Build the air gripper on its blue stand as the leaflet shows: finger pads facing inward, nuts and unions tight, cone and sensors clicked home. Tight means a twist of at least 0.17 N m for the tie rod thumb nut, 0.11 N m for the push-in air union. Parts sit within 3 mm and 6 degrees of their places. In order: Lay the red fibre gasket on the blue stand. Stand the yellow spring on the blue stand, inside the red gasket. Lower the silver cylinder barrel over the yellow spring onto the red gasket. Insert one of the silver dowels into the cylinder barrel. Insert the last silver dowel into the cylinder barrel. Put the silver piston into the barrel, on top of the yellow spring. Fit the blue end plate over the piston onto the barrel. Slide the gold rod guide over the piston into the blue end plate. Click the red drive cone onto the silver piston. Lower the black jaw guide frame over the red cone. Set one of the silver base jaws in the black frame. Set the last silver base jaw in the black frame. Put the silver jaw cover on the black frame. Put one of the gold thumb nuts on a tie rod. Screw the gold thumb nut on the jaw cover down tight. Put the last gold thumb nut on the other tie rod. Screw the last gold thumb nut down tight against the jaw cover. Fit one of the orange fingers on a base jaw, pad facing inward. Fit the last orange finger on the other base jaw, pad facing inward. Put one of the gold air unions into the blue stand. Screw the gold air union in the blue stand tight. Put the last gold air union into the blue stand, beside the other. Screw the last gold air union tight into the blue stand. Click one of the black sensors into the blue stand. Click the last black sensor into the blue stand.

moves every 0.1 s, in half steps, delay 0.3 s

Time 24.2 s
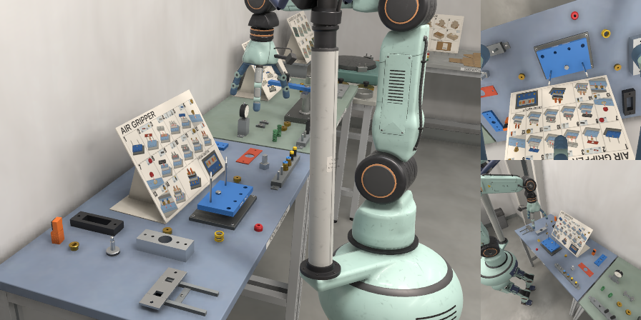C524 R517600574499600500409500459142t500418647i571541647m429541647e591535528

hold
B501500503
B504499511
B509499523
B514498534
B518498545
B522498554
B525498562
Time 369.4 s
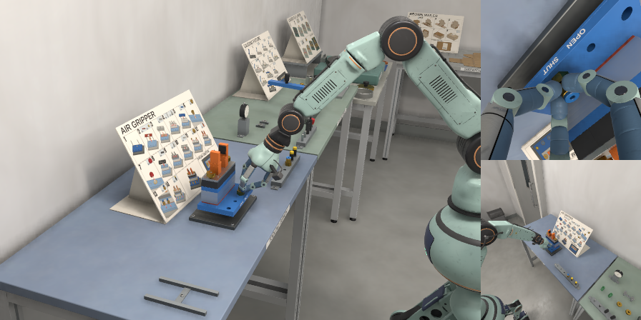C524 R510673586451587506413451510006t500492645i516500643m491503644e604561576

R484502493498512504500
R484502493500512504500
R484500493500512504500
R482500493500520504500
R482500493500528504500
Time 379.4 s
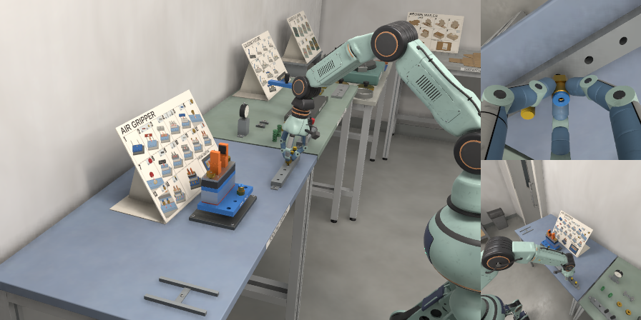C524 R549678658483599497403483483012t500486646i512507646m488506646e612569610

R454470417500514498500t500515493i483491490m519489488
R452474409500516498500
R450476407500518498500t500514493
R448478407500518498500t500509495i489494494m514491492
R448482407498516498500
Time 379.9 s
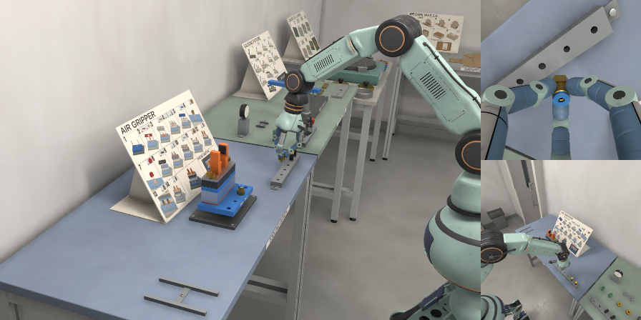C524 R541670642484599499402484492012t500486646i512507646m488507646e611564602

R448480407498516498500t500510495i488493493m515491491
R448480407500516498500t500512494i486493492m517490490
R450480407500516500500t500514493i484492491m519489489
R450480405500516500500i483491490m519489488
R450482407500516498500
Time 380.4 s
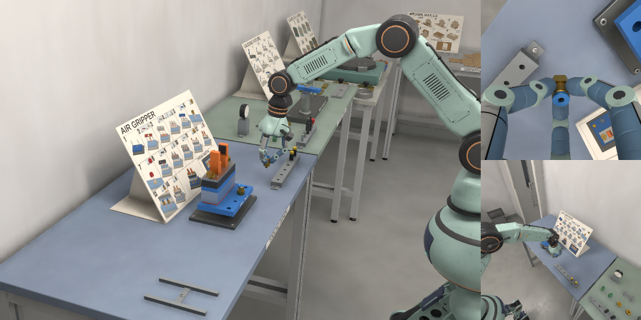C524 R527664617486599501401486509012t500486646i512507646m488506647e607562589

R448484405500518498500
R448488405500518500500
R450502407500516500500
R454518415500514500500
R466536438500512500500
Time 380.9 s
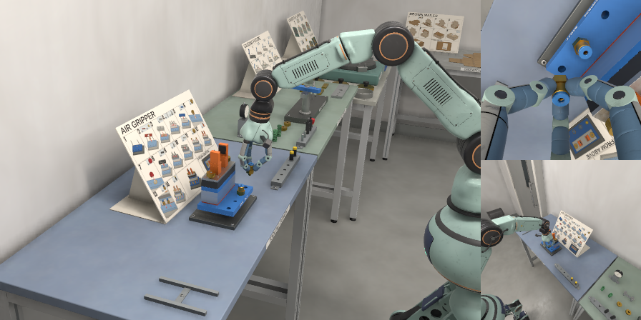C524 R513659591488599504404487525012t500486646i512507646m488506647e601565578

R480546463
R491540487
R498526496
R500512500
R502506500
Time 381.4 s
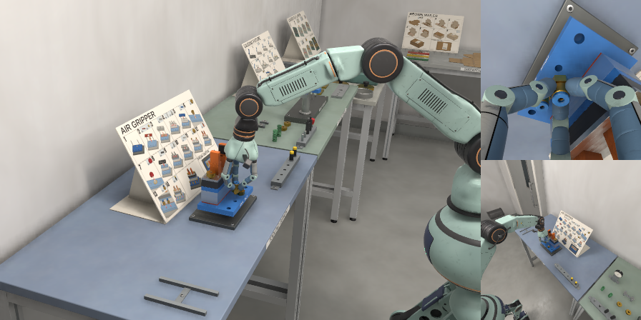C524 R504667574489599506407488534012t500486646i512507646m488506647e592574570

hold
Rt500512494i486493492m516490490
Rt500510495i489494494m514491492
R500500500500502500500
hold
hold
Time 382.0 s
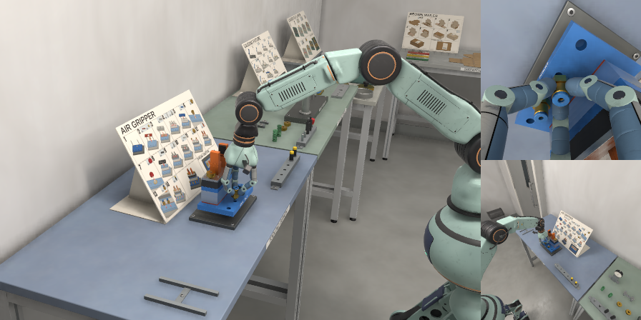C524 R504670574488599505407487534012t500486646i512507646m488506647e591575570

hold
R500500500502500500500
R500502498504500500500
R500506498504500500500
R500508500
R500508500
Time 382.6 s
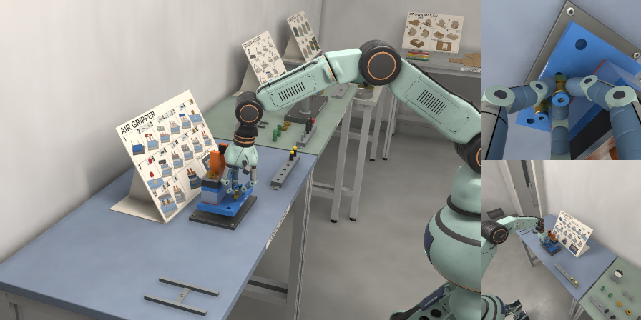C524 R504670574489599506407487535012t500486646i512507646m488506647e591575570

R500508500
R500508500
R500508500
hold
hold
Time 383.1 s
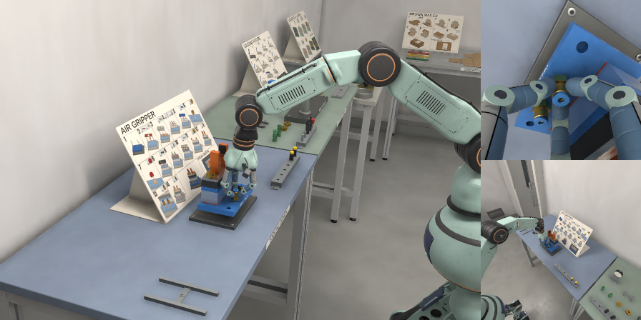C524 R503672574489599508407487534012t500486646i512507646m488506647e590576569

Ri489494494m515491491
hold
Rt500507497i492496496m511493494
Rt500502499i497498499m504497498
Rt500499500i501500500m499500500
Rt500497500i503501500m497501500
Rt500495500i504502500m496502500
Rt500486500i512507500m488507499
Rt500489500i509505500m490506499
Rm494504499
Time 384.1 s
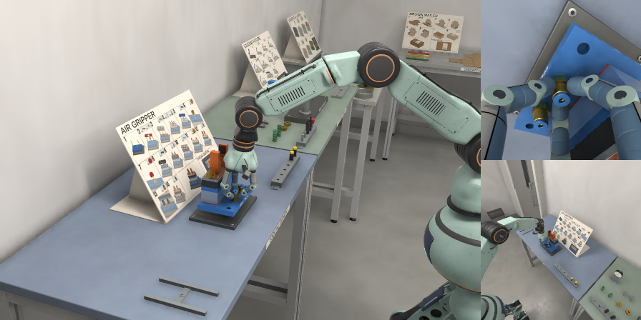C524 R503673574489599508407487534016t500485646i514508646m485508648e590576569

hold
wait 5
R502500502
hold
hold
hold
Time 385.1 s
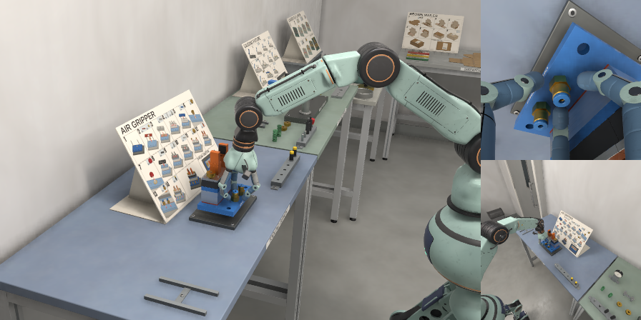C524 R503673574489599508407487534039t500472646i524514646m476514646e590576569

R499502488498500506500t500495500i504503500m496503500
R498504476497500510500t500493500i506504500m494504500
R498502472t500492500i508504500m493504500
R498500474498498502500
R501500478t500493500i507504500m493504500
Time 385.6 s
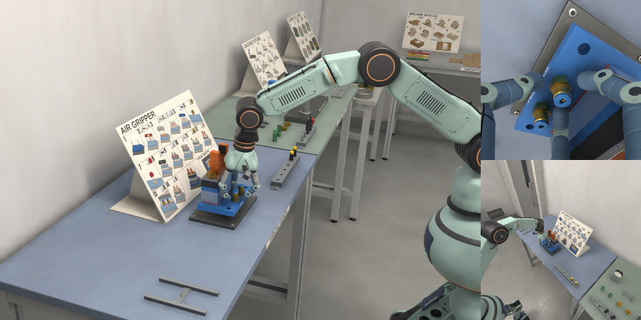C524 R504673573487599507407485535042t500471646i524514646m475514646e591575569

R505500482t500494500m494503500
R513502485t500495500i505503500m496503500
R519502489
R523500488
R523498482m504495500
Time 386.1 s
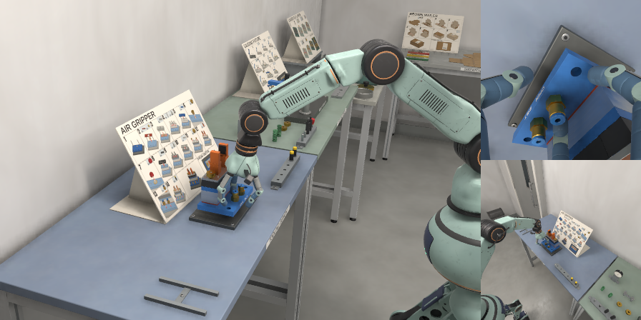C524 R504673567484599506408483534067t500460646i535520646m462521647e592574566

R518500469m506493499
R505500458m509492499
R478500465m511495499
R459500487500500500500m506499500
R465502514m501501500
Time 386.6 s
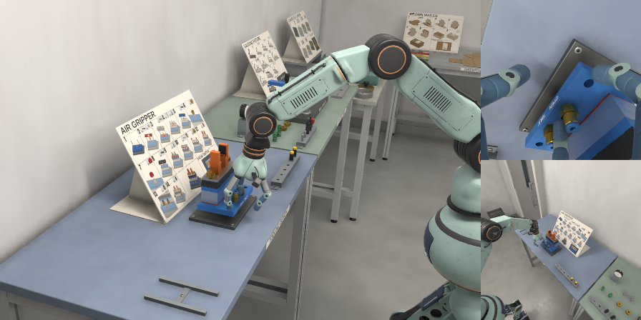C524 R509673563484599506408483534075t500457646i537521646m455523647e594570565

R482502535m498503500
R501502538m496503501
R512502531m492502501
R519500519m491501501
R525500508m491500501
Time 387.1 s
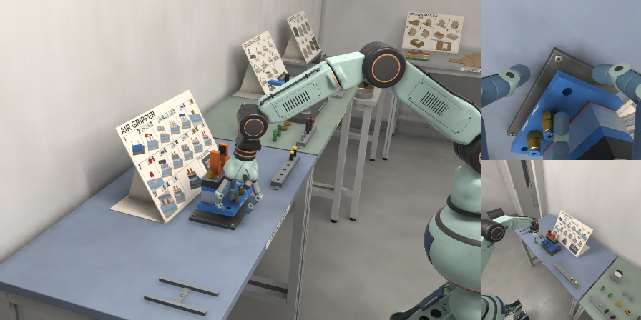C524 R502673561484598506408483534065t500457646i537521646m470520645e591575564

R528500498m492497501
R529500486m495492500
R522500468m499489500
R507500457m505487499
R482500465m509488499
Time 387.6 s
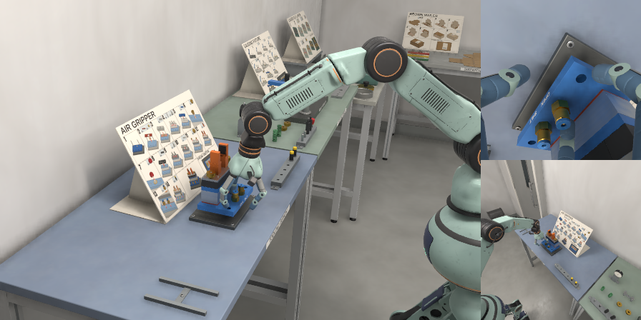C524 R506673565483598506407482534076t500457646i537521646m460532647e593572566

R459500483m511491499
R465502514m505498500
R482502537
R499502540m498507501
R510504533m490510503
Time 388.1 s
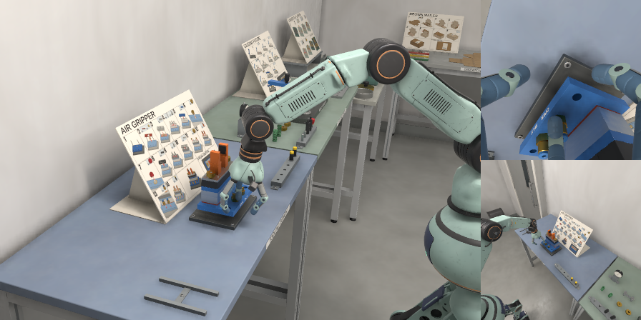C524 R505673558484599506408483534070t500457646i537521646m460514646e592573562

R520506525m484511503
R525506514m479510504
R528504502m477507503
R530504492m475501503
R524502474m482493501
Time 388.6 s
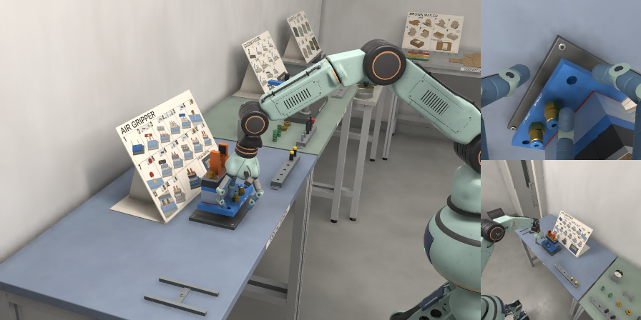C524 R504673564483598506407482533062t500457646i537521646m479523644e592573565

R511500461m492487500
R486500465m503485500
R463502480m513483500
R464502506m520484500
R478502528m530492501
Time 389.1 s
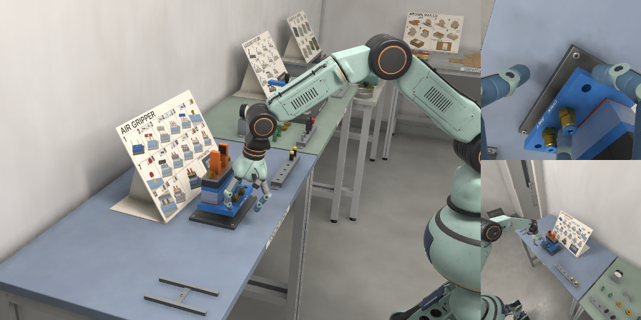C524 R508673561484598506408483534086t500457646i537521646m443535646e594570564

R494502528m532498500
R505502522m530503500
R513502511m526505499
R516502501m522506499
R519502489m519506499
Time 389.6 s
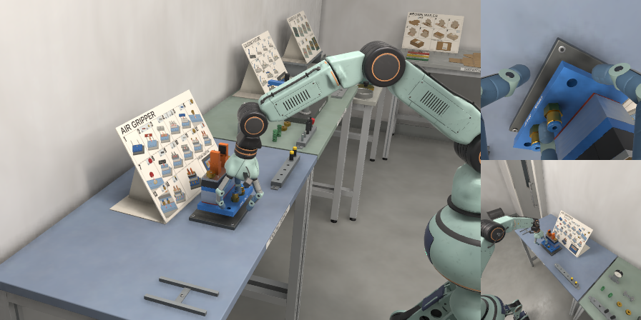C524 R503673564484599506408483535076t500457646i537521646m449510645e591575565

R519500479m517504499
R514500465m514503499
R503500460m508505499
R480500469m496504501
R461500487m489502502
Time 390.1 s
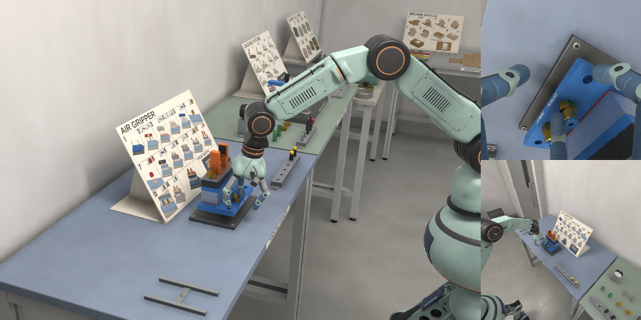C524 R508673564484598506408483535065t500457646i537521646m469516646e594571565

R467502514m488501501
R482502535m491501501
R500500536
R514500527m494500501
R519500517m495498500
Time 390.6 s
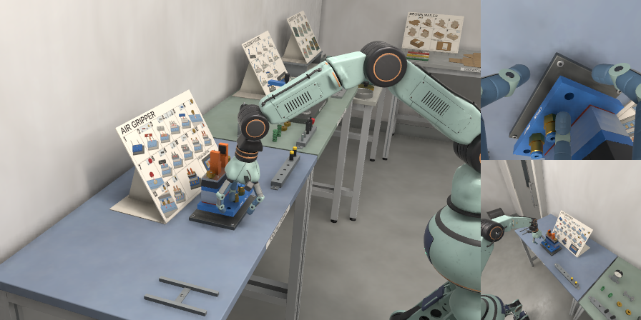C524 R503673559484599506408483534067t500457646i537521646m467521646e591575563

R525500508m494498500
R528500496
R529500484m496492500
R522500468m500488500
R513500457m506486499
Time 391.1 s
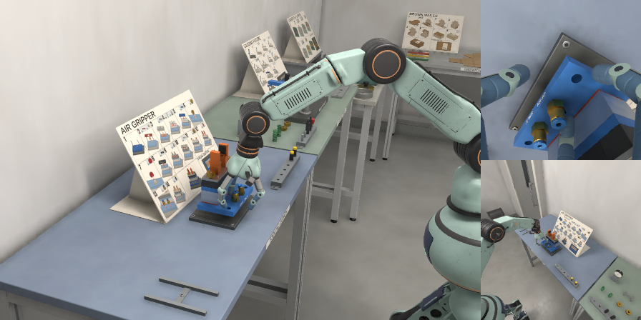C524 R505673566483598506407483534072t500457646i537521646m465530647e592573566

R504498468m510487499
Rm506496499
R500500500m503502500
Rm501504501
R496500498m500503501
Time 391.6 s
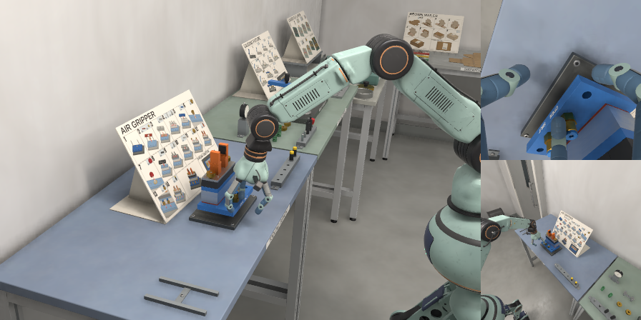C524 R509673559484598506408483534071t500457646i537521646m460519646e595570563

R478500495
R460502497
R467502514
R482502535
R501500538m497502500
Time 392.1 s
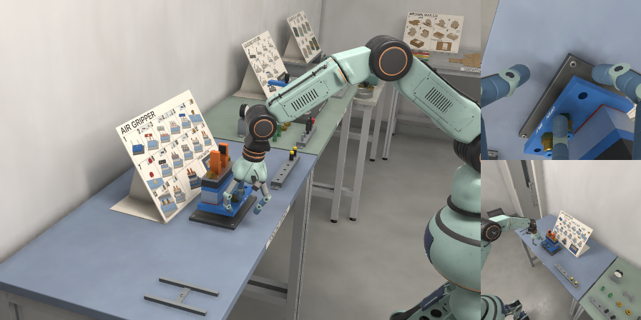C524 R507673558484598506408483534070t500457646i537521646m462521647e593571563

R512502529m494501500
R519502519m492500500
R525500508m492499500
R530500496
R529496486m496493500
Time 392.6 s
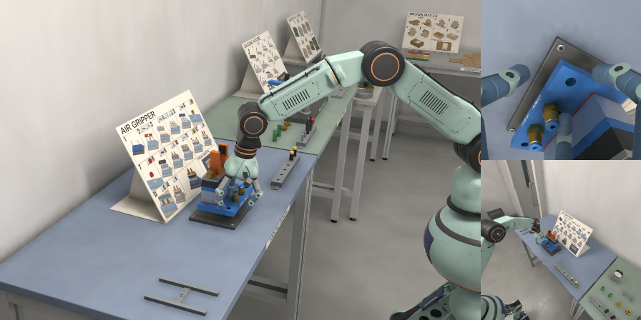C524 R503673565484598506407483534068t500457646i537521646m469525646e591574565

R518478477m501489500
R504464470m505487500
R482486465m508490500
R464520472m506495500
R468530502m504501500
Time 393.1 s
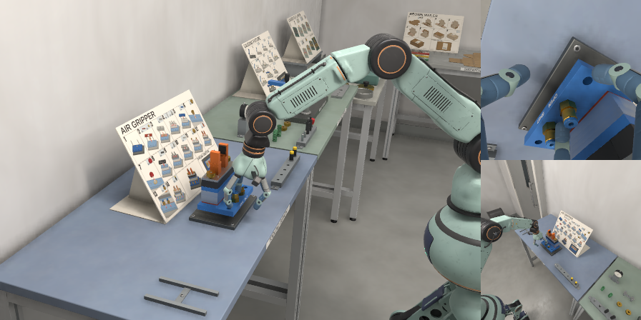C524 R508672564484598506408483534077t500457646i537521646m454526647e595570565

R482518533m502504500
R501506540
R512504531m494504501
R521502519m490502501
R525500508m490501501
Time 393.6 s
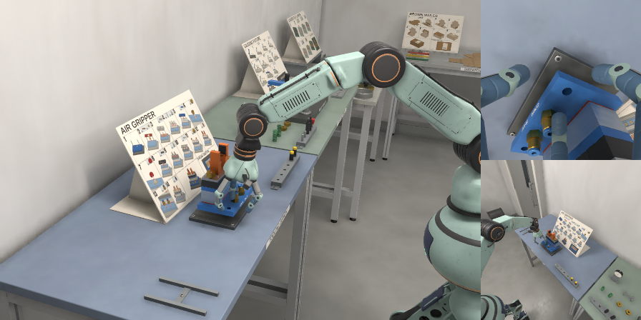C524 R502673561484599506408483534065t500457646i537521646m468518646e591575564

R528500498m490498501
R529496488m493493500
R520476477m497488500
R510460471m504485500
R503468480m508487499
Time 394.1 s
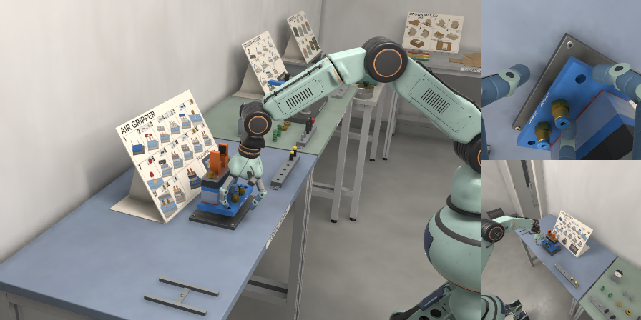C524 R506673565483598506407482534075t500457646i537521646m462534647e593572566

Rm507494499
Rm504500500
Rm503504500
Rt500505500i495497500m506501500
R500496502500496502500t500511500i490494500m511496500
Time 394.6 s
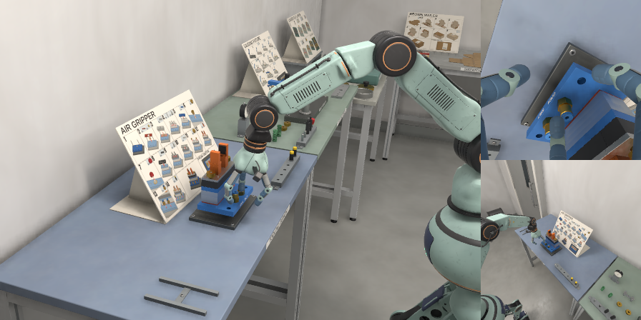C524 R509668561484598506408483534070t500457646i537521646m460517646e596568564

R499494508500490506500t500511500i490494500m510495500
R499496520499480512500t500511500i490494500m510494500
R498498530497468520500t500511500i490494500m510494500
R497500538498460524500t500507498i491495497m509495497
R497502540500456528500t500503500i497499500m503499500
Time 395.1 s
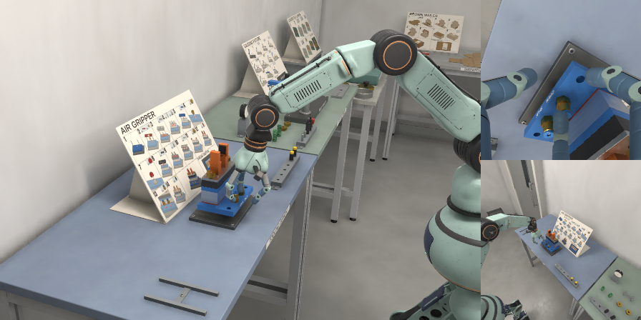C524 R509667562482598505407481531052t500467646i529517646m471517646e597567564

R495502538502456530500t500507498i491495497m509495497
R496502536504462528500t500517493i479488489m521488489
R498500528503472522500t500502499i497498499m503498499
R499500518503482514500t500508497i490494495m510494495
R499500508t500490505i512507507m488507507
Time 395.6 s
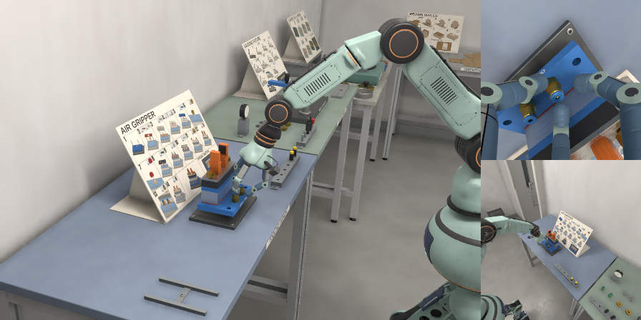C524 R507667571460591494409460497028t500478645i519511645m481511645e603561572

hold
hold
hold
R496510498
R494522498502500500500
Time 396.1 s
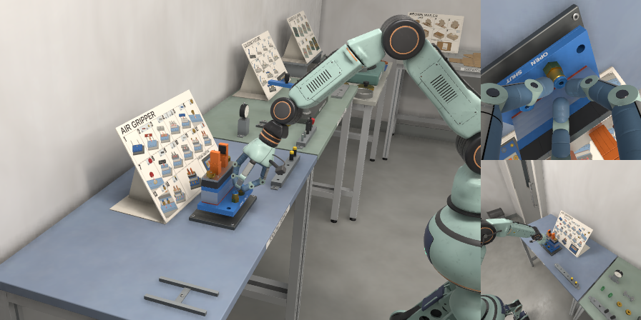C524 R506667575451587489415450483020t500480645i515508645m485509645e605560575

R492526499
R492524499
R494518498
R496512498
hold
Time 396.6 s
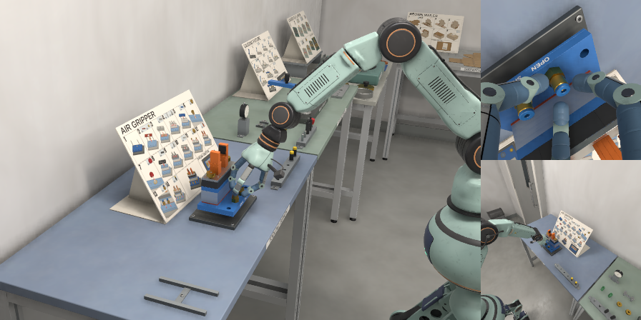C524 R505671575451587490415450483029t500477646i519511647m481511647e603562575

hold
Rt500504500i496497500m504497500
hold
Rt500504500i495497500m505497500
Rt500499500i495498500m505497500
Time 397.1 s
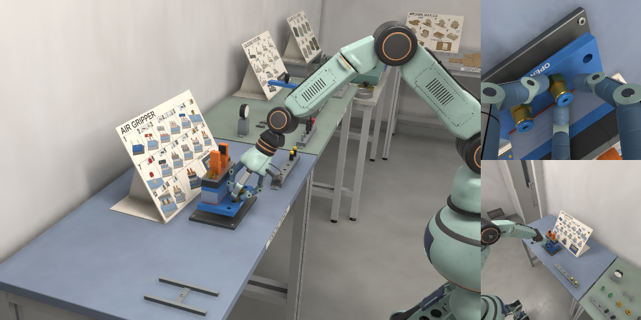C524 R504673574451587490415450483028t500478646i519511647m481511647e601564575

R498500500t500499500i495498500m505497500
Ri495497500m501500500
Rt500505498i494497496m506497496
Rt500513494i485492490m516492490
Rt500516493i482490488m519489488
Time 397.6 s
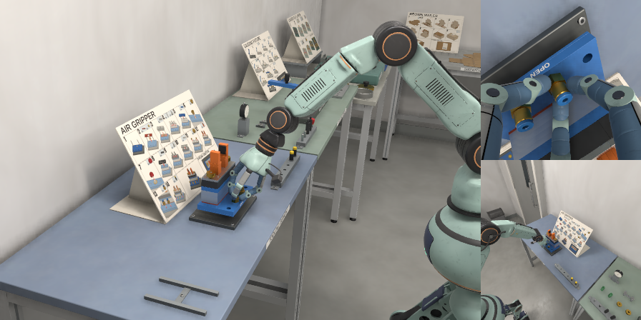C524 R504673574451587490415450483018t500480647i513507648m486507648e601564575

Rt500514494i483491489
R500500500500502500500
R500500500500514500500
R500498498500528500500
R500498498500532500500
R500500496500534502500t500513494i481491488m519487488
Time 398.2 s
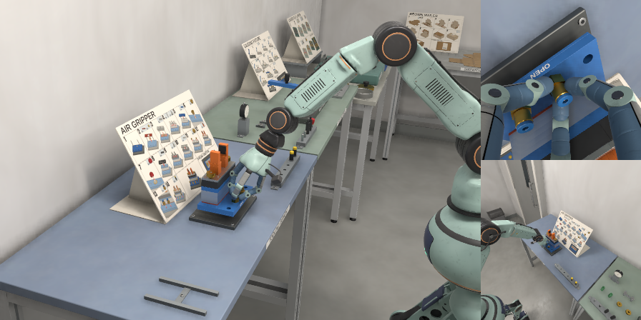C524 R504674574451587490415450483014t500483645i512506646m487507646e601564575

R502500496500534502500t500515492i478490486m521486485
R500500496500534500500t500517491i475490484m522484483
R500500498500526500500t500518491i475490483m523483482
R500498498500516502500t500517491i474490483
R500498498500514502500
